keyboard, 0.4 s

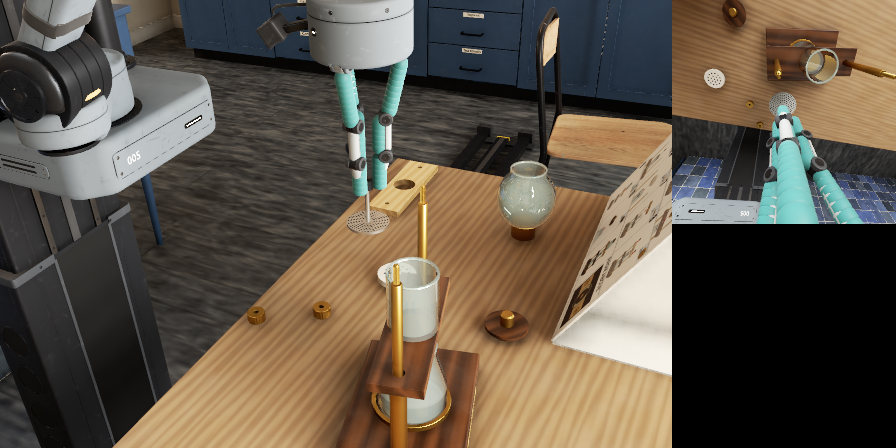R 12 357 676, 0 100 1, 48 1 -88, 12. Camera 638, -3 52 85, 100 6 0

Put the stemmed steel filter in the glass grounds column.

> d33 r8 s67 q1 x6
